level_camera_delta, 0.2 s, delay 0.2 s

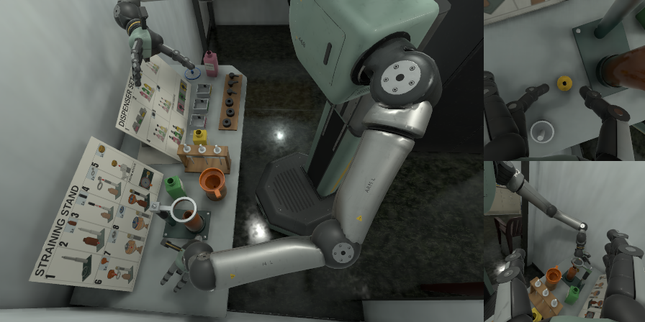R -234 498 543, 54 11 -84, -77 -33 -54, 126, tips 0 -75 145, 23 74 147, 0 74 147, -23 74 147. L -226 892 136, -36 92 18, 46 0 89, 49, tips 0 34 145, 23 -102 129, 0 -32 147, -23 -103 129. Base. Camera 1794, -5 88 47, 100 6 0

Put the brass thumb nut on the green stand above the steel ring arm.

R500500500 L494523503500500500477t500492499i500501502m500511498r500501501 B500500500
